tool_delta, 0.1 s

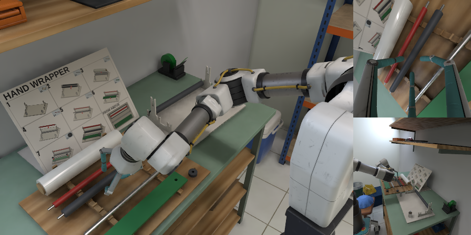R -188 713 616, -40 86 33, 66 52 -54, 53, tips 0 -33 200, 28 16 200, -28 16 199. Base. Camera 1616, 1 62 79, 100 -1 0

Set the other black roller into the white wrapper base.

R500499528500500500499t500500500i500500500m500500500 B500500500
